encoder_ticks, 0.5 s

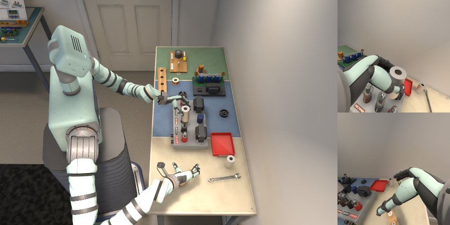R joints -14 61 14 128 83 -47 74, 411 -309 267, 28 77 -57, 94 -34 0, 81, tips 13 -10 103, 18 89 104, 3 90 105. L joints 33 13 -39 118 19 -90 135, 494 -31 268, 44 -74 -51, -86 -51 1, 34, tips 13 -13 104, 18 -59 105, 3 -61 105. Torso joints 328. Base. Camera 222 -741 1262, 15 58 -80, 97 -25 0
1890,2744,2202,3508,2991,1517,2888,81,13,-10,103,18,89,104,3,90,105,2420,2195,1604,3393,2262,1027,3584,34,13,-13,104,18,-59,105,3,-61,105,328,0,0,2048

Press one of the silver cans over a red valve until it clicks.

1889,2745,2204,3509,2992,1517,2889,81,13,-10,103,18,89,104,3,90,105,2376,2356,1743,3450,2379,1083,3536,19,14,-29,101,17,-49,103,4,-56,104,327,0,0,2048
